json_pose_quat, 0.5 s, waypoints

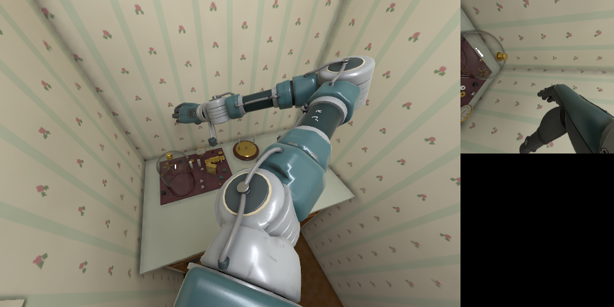R 397 -552 386, 36 -67 -65, 91 39 10, 96, tips 15 -12 123, 21 106 124, 4 106 125, -13 107 122, -28 104 102. Base. Head -73 49. Camera 74 -82 791, 20 -63 -75, -95 -30 0
{"arm": {"position": [0.397, -0.552, 0.386], "rotation": [0.372, 0.517, 0.747, -0.191], "gripper": 0.096, "thumb": [0.015, -0.012, 0.123], "index": [0.021, 0.106, 0.124], "middle": [0.004, 0.106, 0.125], "ring": [-0.013, 0.107, 0.122], "little": [-0.028, 0.104, 0.102]}, "base": [0.000, 0.000, 0.000], "head": [-1.266, 0.850]}

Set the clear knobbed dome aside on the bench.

{"arm": {"position": [0.367, -0.540, 0.338], "rotation": [0.141, 0.776, 0.612, -0.060]}}
